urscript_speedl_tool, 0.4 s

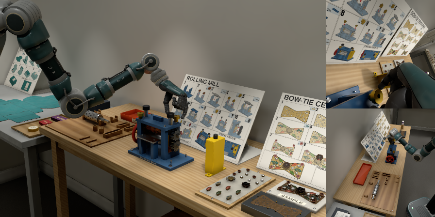R 50 480 1467, -2 97 -25, 100 0 -9, 21, tips 16 22 124, 16 72 125, 7 44 67, -10 42 58, -22 41 53. Base. Camera 648, 0 29 96, 100 0 0

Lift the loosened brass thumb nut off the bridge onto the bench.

speedl(in_tool([-0.001, -0.001, 0.001, 0.06, 0.00, 0.23]), a=5)
rq_move(193)
set_thumb([0.000, 0.000, 0.000])
set_index([0.001, -0.004, 0.002])
set_middle([0.000, -0.004, 0.012])
set_ring([0.000, -0.002, 0.013])
set_little([0.001, -0.001, 0.009])
set_base([0.000, 0.000, 0.000])
